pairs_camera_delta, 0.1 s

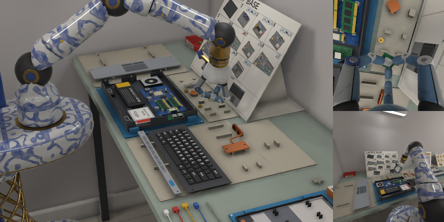R 152 -45 1786, -4 69 72, 100 -2 8, 21, tips 0 -18 133, 16 9 133, -16 9 132. Base. Camera 832, -3 -89 -46

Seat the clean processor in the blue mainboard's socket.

position x=-21 y=-6 z=+12 rotation rx=-2.1 ry=+7.0 rz=+5.1 grip=-15 thumb thumb_x=+0 thumb_y=+3 thumb_z=-2 index index_x=-5 index_y=-3 index_z=-3 middle middle_x=+5 middle_y=-2 middle_z=-3 | base forward=+0 left=+0 turn_left=+0.0
